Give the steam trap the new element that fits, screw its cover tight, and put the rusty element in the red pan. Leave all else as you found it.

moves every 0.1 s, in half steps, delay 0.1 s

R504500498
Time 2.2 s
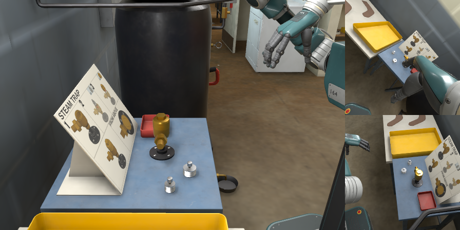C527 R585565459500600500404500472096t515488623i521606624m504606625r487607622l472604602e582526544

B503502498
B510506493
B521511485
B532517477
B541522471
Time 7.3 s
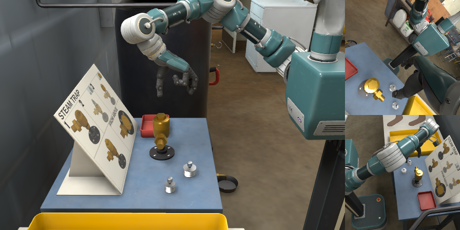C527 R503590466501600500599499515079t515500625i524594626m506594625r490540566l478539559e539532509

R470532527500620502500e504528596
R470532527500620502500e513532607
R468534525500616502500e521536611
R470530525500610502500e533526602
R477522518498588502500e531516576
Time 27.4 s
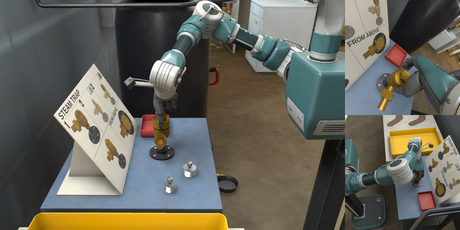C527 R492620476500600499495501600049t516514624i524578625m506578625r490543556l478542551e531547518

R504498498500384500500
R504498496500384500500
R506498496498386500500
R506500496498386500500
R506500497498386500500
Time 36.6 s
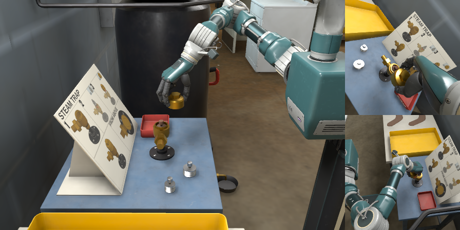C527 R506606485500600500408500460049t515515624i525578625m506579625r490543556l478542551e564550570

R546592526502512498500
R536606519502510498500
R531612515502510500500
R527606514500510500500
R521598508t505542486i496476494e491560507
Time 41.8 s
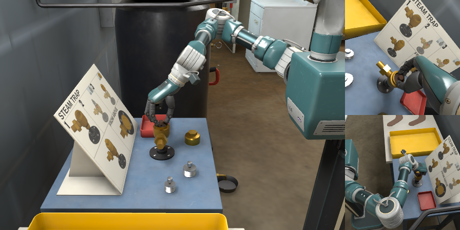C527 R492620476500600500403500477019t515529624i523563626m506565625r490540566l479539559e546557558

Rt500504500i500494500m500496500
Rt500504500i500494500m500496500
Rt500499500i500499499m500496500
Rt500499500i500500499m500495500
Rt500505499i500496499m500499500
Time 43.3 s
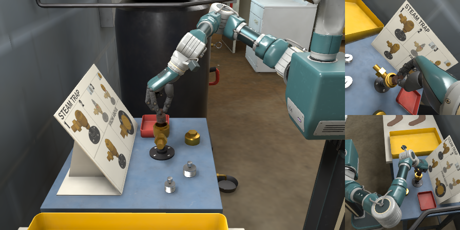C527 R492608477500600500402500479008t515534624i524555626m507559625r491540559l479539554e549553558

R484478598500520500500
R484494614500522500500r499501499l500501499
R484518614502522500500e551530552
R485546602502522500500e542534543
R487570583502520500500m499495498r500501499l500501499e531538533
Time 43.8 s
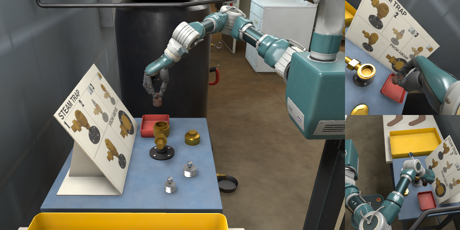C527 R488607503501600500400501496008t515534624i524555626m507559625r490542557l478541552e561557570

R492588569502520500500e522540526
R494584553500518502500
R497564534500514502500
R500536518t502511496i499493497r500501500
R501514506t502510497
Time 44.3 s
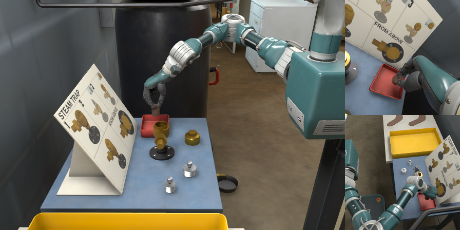C527 R485625517500600500401500511007t515534624i524555626m506558625r490542556l478542551e565565576

Ri499494498
Rt502509498
hold
R502500498
R502510498
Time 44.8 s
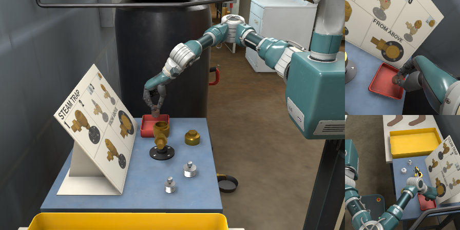C527 R485626518500600500401500511007t515535624i525555626m506558625r490543556l478542551e566566576

R502524498500502500500
R502542498
R502554498
R504550498
R504538498
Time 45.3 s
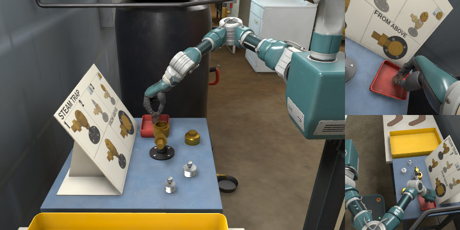C527 R485635518500600500401500512007t515535625i525555626m506558625r490543556l478542551e564569576

R504522498
R502512498t501507498i498496498m500497498
Rt500502499i499499499m500499499
Rt500499500i500501500m500501500
R502496498t500499500m500501500
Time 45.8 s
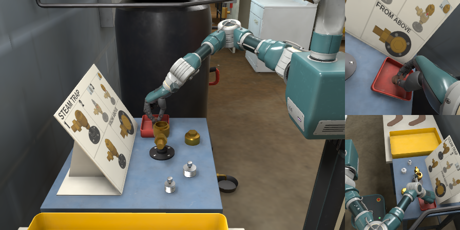C527 R485640518500600500401500512008t515534624i524555626m506559625r490543556l478542551e563571575

Rt500498500i500502500m500502500
Rt500498500i500502500m500502500
Rt500495500i500507500m500505500r500499501l500499501
Rt500491500i500513500m500510500r500500503
Ri500512500r500499504l501498505
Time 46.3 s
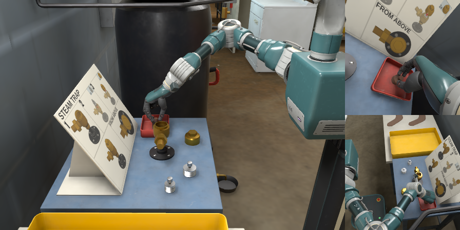C527 R485640518500600500401500512015t515530625i524559626m506562625r490543556l478542551e563571575

Rm500505500r500498507l500499503
Rl501499506
R502490498r500499504
R503478494500498500500r500500502l501499504
R506458477500494500500r500500502
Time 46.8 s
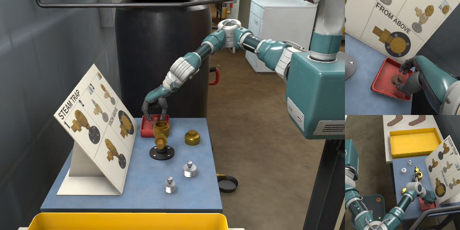C527 R485639518500600500401500512033t514523625i524571626m506571625r490540564l479539558e563571575

R508442455502490500500l500500501e491472491
R512432427502484500500t501501500e478462480
R514430404500478500500e467456467
R519434392500476500500
R519434388500474500500
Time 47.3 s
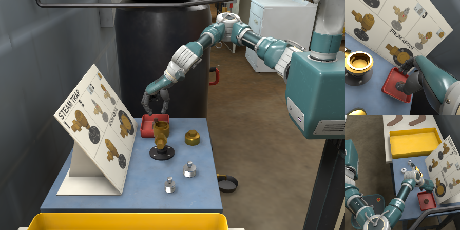C527 R487624502500600500400500499032t515523625i524571626m506571625r490540566l479539560e560563572

R519434388500474500500
R519436390500474500500
R519450390500474500500
R519470390498474500500e459470439
R521504388498474500500
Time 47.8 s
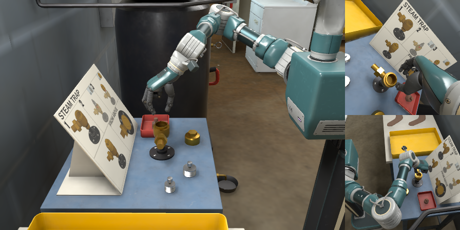C527 R492610475500600501403500477032t515523625i524571626m506571625r490540566l479539560e549554559

R521530388500476500500
R521552388500476500500
R519558388500474500500
R521562388498474500500
R521560388498474500500e453528416
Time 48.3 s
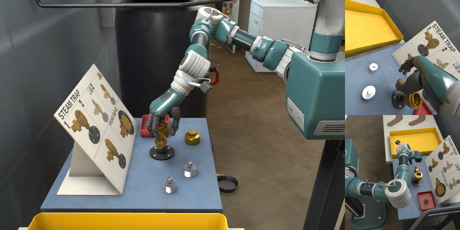C527 R496619447500600501410501456032t515523625i524571626m506571625r490540566l479539560e536554540

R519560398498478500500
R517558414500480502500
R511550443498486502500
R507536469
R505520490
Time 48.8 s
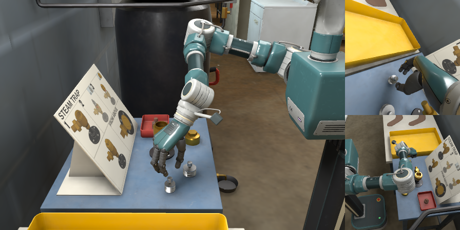C527 R500632427500600501418500442032t515523625i524571626m506571625r490540566l479539560e527561521

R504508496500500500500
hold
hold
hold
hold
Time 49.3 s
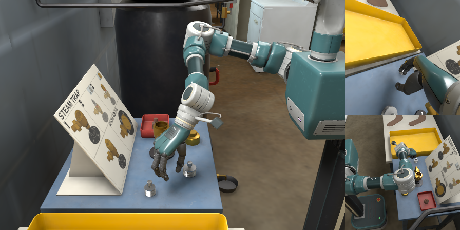C527 R500635426500600500419500442032t515523625i524571626m506571625r490540566l479539560e526563520

hold
hold
R509498509
R520498520
R538500541500504500500
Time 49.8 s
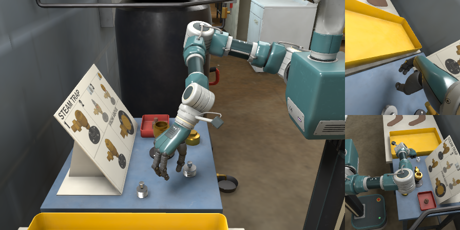C527 R501635427500600500419500442032t515523625i524571626m506571625r490540566l479539560e526563521

R553500556
R560500565500506500500
R558498563500506500500
R544500548
R531500531502502498500
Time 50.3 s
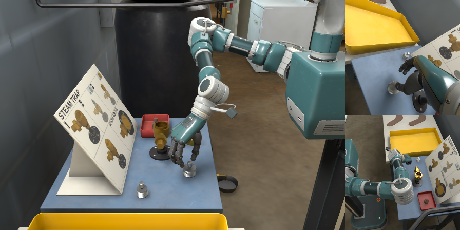C527 R513635442499600499416499445032t515523625i524571626m506571625r490540566l479539560e530562534

R515500513
R508500503
hold
R502500498
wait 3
R489500489
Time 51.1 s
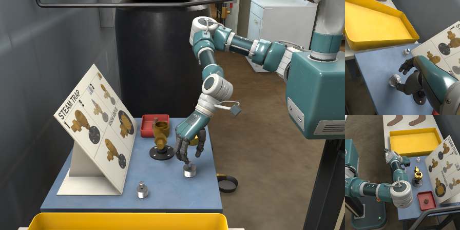C527 R516635445500600500416500446032t515523625i524571626m506571625r490540566l479539560e532562538

R470500478e492498479
R442500461500500502500e485500461
R421500447e479504448
R406500436e476508436
R400498432
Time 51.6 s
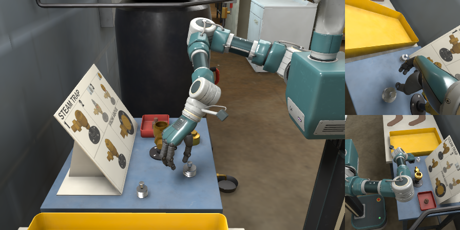C527 R503635437500600500416500446032t515523625i524571626m506571625r490540566l479539560e529562531

R402498434
R411500439
R430498454
R453498468
R479498484
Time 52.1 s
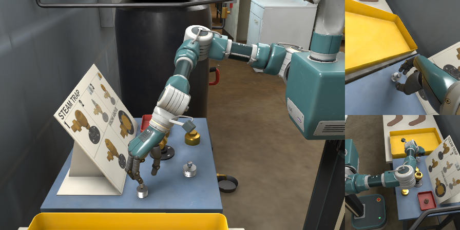C527 R483635423500600500416501446032t515523625i524571626m506571625r490540566l479539560e525565514

hold
hold
hold
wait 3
R502504498
R500508500
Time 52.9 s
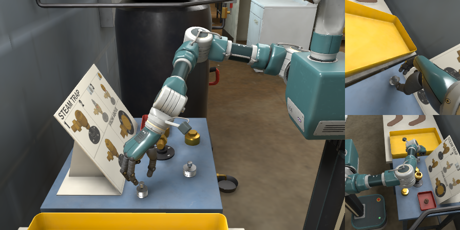C527 R480635421500600500416500446032t515523625i524571626m506571625r490540566l479539560e524566512

R500514500
R500520500
R500524500
R500522500t500503500i499495500m500498500
R500516500t500506500i499493500m500495500
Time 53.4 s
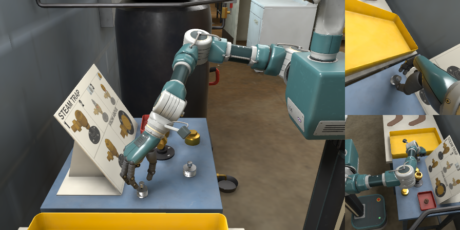C527 R479639422500600500416500446032t515523625i524571626m506571625r490540566l479539560e524568512

R502510498i500493499
R502506498t500505500i500493499m500495500
Rt500505500i500494500m500495500
Rm500495500
Rt500505500i500495500m500495500
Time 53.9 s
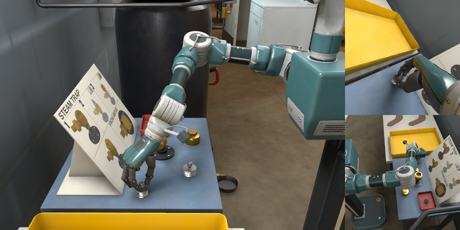C527 R479641422500600500416500446016t515531625i524560625m506564625r490540566l479539560e523570511

Rt500505500i500494500m500495500
Rt500500499i500499500m500495500
Rm500498500
Rt500508498i499496498m500499499r500500499
Rt501513497i499493498m500498498r500500497l500500497
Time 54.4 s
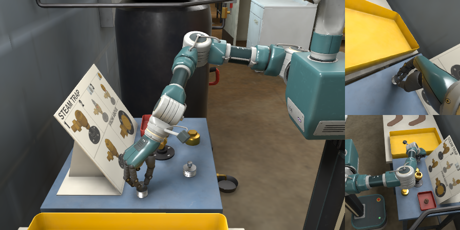C527 R479641422500600500416500446011t515532624i524557626m506558626r490540566l479539560e523570511

Rm500497498l501500497
Rm500496498r500500497
R502494500m500495498r500500497l501501497
R502486502
R505466512500504500500r500500497l500500498
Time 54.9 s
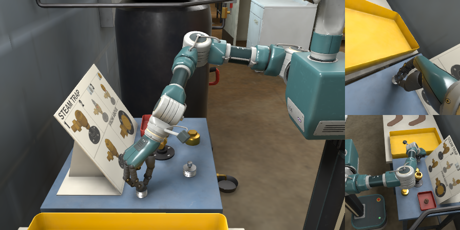C527 R479641422500600500416500446007t515535624i524556626m506559625r490540562l479539556e524570512

R508446527500508500500r500500497l500500498
R514426545500510500500
R517416561500514500500r500501497l500501498
R520412571500516500500
R520410575502516500500t502512497i498493498m500495498l500501499
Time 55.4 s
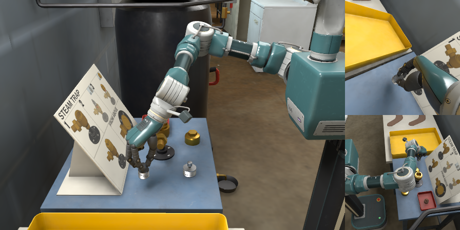C527 R481628430500600500412499452007t515535624i524556626m506559625r491540558l479540553e527561520

R523414576502516498500t502513496i498493497m500494497r499501499l500501499e539446563
R523422578502516498500t502514496i498492497
R523440586500516500500r499501499
R526462596500516500500r500502499
R529482604502516498500
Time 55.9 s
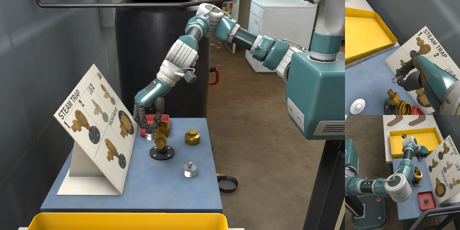C527 R486608450499600500407499464007t515535625i524556626m506558625r490542556l478542551e536550538

R529494604502516498500
R525498586502514500500
R517500563502510500500
R511500533t502512496i498493497
R505500514t502509497i498494498m500495498
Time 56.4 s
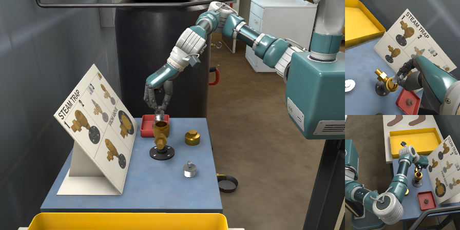C527 R491606472499600500403499476007t515535625i524556626m506559625r490543556l478542551e548551556

hold
hold
hold
hold
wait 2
R504506496
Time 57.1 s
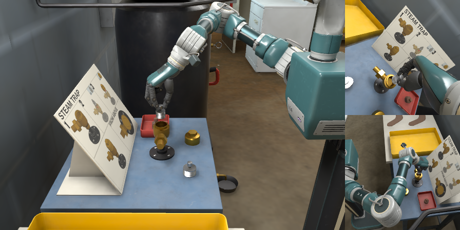C527 R492606476500600500403500476007t515535625i524556626m506558625r490543556l478542551e549552558

R506514496498502500500e500502500
R506526496e498506500
R506530496
R504532496
R504530496
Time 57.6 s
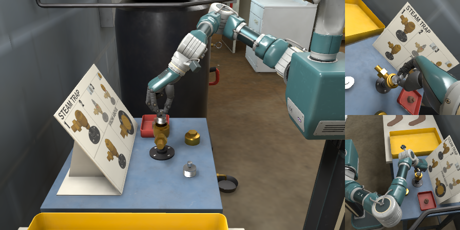C527 R493611475500600500403500477007t515535625i524556626m506558625r490543556l478542551e549553557

R502526498
R504526498
R502524498
R502524498
R504518498
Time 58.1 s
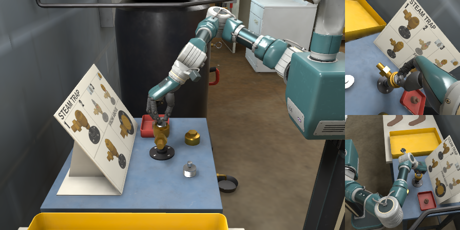C527 R493617475500600499403500477007t515535625i524556626m506558625r490543556l478542551e547556557

R504512498
hold
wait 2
Rt501505499i499497499m500498499
R502498498t499500500i500499500m500499500
Rt500499500i500501500m500501500
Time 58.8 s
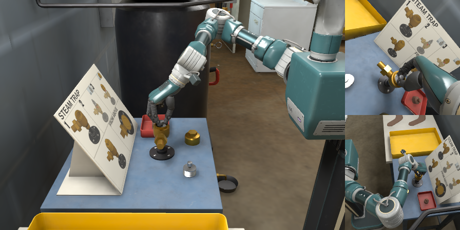C527 R493620475500600500403500477008t515535625i524556626m506558625r490543556l478542551e546557557

Rt500498500i500502500m500502500
Rt500498500i500503500m500503500
R502496498t500497500i500503500m500503500
R502486498t500493500i500510500m500508500r500498504l500499501
R504474500t500499500i500503500m500502500
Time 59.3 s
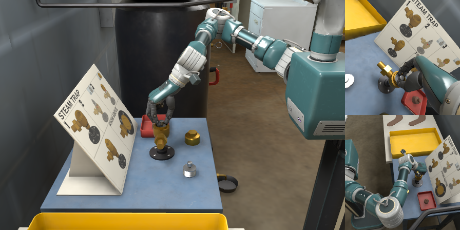C527 R493620475500600499403500477014t515531625i524560626m506562625r490543556l478542551e546557557

R512456505500498500500t500495499i500506499m500505500r500497504l500498505
R525446514t500491499i499509499m500509500r500499505l500499504
R551452532500498500500t500486500i499515500m500515500e547484538
R572472548502498500500t500483500i500517500m500517500r500500504l501500502e565494559
R583500555500496500500t500482500i500517500m500517500
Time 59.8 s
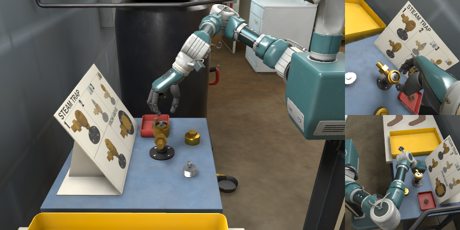C527 R497610478500600499403500476039t515520624i523573625m507575625r490540563l478540556e552554562

R581528553t500486500i500514500m500513500r500500502l500500502
R568562544m500507500l500500502
R553588534502496498500r500500501
R540600525
R534596517l500500501
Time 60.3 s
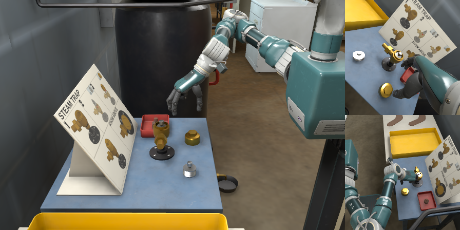C527 R515620491500600499403500474076t515501624i524593626m507593625r490540566l478539559e566562575

R523572510500498500500e513536515
R514548505e509518507
R506522501
hold
hold
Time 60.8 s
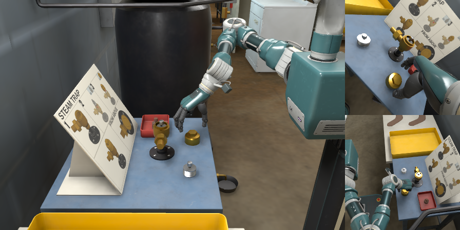C527 R520636494500600500404500472077t515501624i524593626m507593625r490540566l478539560e568570578

hold
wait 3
R502506498t500503500i500497500m500497500
R504516498t501509501m500496500r500500499l501500499
R504530500t500502500i500500499m500498500r499500500l501500500
R504538500t500505500i500498500m500497500r499500500
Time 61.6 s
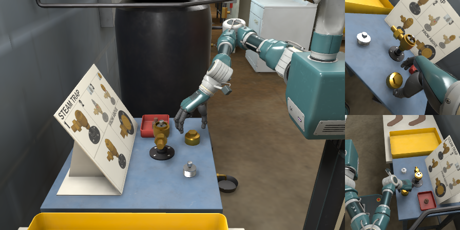C527 R520638494500600500404500472069t515506625i523590626m507590625r490540566l479539559e568570578

R504542500t500497500i500499500m500501500r500500501
R504540498t500500499i500497500m500497500
R504532498t500503500i500496500m500495500
R504520498t500503500i500495500
R502510498t500505500i500495500m500495500
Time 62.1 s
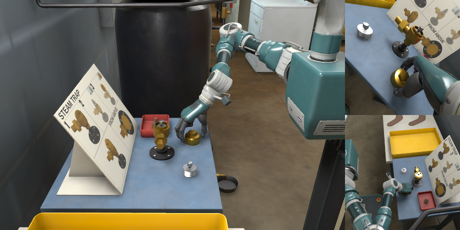C527 R520647494500600500404500472064t515508624i523587625m507585625r490540566l479539560e566575578

Ri500495500m500495500
R502500498t500504500i500495500m500495500
Rt500504500i500495500m500495500
Rt500504500i500495500m500501500
Rt500506500i500497500m500496499r500500499
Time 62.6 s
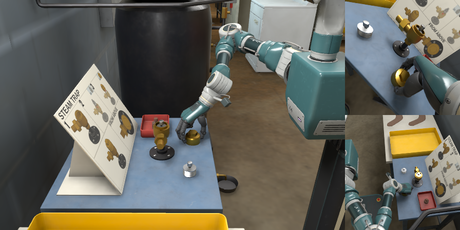C527 R520648494500600500404500472053t515512625i524580626m506580626r490540566l479539560e566576578

Rt501523497i499490499m499488497r500500497l500500498
Rt503538490i498482496m499481494
Rt504542487i498479495m499479493r500500497l501500497
Rt503543486i498477495m500477493r500500497
Rr500500497l501500498
Rr500500497l500500498
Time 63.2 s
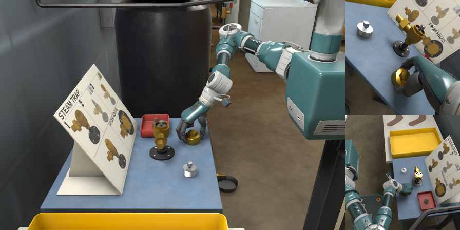C527 R520648494500600500404500472049t516515625i523578625m506579625r490540562l479539556e566576578

Rr500500497l500500498
R502492498
R500484498r500501497l500501498
R496462494500498502500
R491434491500494502500
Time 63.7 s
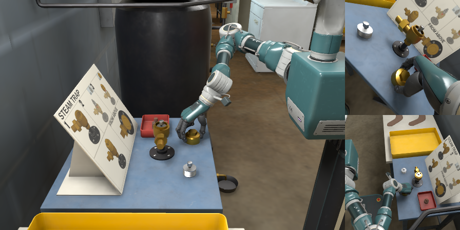C527 R520647494500600500404500472049t516515625i524578625m506579625r490540559l479540553e566575578

R483406485500492502500r499501499l500501498e510452497
R478390482500490500500
R472384478502488500500
R470386476500488500500r500502499
R459402469500488500500
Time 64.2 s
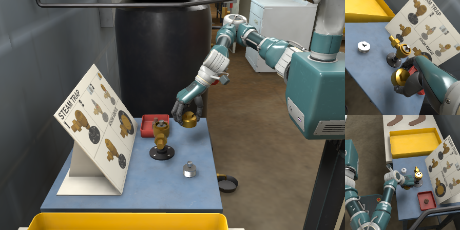C527 R515625491500600500406500466049t516515625i524578625m506579625r490541557l478541551e568565577

R444428461500488500500
R427456450500488500500e446464452
R417480441500488500500e437472445
R425494446500490500500e441484447
R444500459500492500500e457496462
